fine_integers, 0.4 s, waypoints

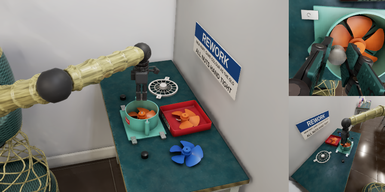R 761 -320 132, 0 1 -100, -36 -93 -1, 26. Camera 318 -1510 1025, 29 76 -58, 93 -36 0
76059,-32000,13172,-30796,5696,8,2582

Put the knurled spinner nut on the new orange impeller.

74438,-37370,9635,-31319,2802,69,2214
